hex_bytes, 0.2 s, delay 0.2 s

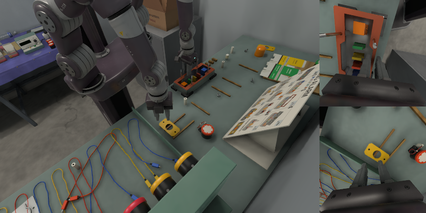R -55 518 391, 0 100 0, 100 0 -7, 33. L 84 562 728, 0 100 0, -65 0 76, 17. Base. Camera 618, -10 75 65, 99 13 0

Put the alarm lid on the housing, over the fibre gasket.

66165C8307FE7FB8A69F16FB770688805800771B8A800800800
